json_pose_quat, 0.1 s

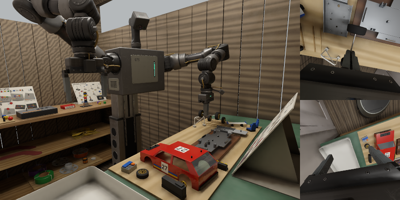R 394 -486 1146, 0 0 -100, 0 100 0, 110. L 437 202 964, 0 1 -100, 10 -100 -1, 3. Base. Camera 960 -720 1215, -73 66 -16, 68 74 -3
{"right": {"position": [0.394, -0.486, 1.146], "rotation": [0.000, 0.000, -1.000, 0.001], "gripper": 0.110}, "left": {"position": [0.437, 0.202, 0.964], "rotation": [0.004, -0.999, -0.050, 0.002], "gripper": 0.003}, "base": [0.000, 0.000, 0.000]}

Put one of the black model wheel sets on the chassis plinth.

{"right": {"rotation": [0.000, 0.000, -1.000, 0.000]}, "left": {"position": [0.472, 0.133, 0.964], "rotation": [0.002, -0.999, -0.050, -0.001], "gripper": 0.000}}
